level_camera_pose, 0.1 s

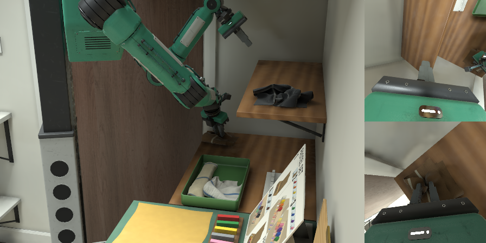R 154 799 1980, 25 90 36, 74 6 -67, 20. L 257 395 1917, 66 74 -15, -72 68 13, 0. Base. Camera 1629, 0 35 94, 100 1 0
R539700745525590536574506433020 L564599729566574485428568513000 B500500500

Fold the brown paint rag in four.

R539700745526590536574505434032 L564599729566574485428568513004
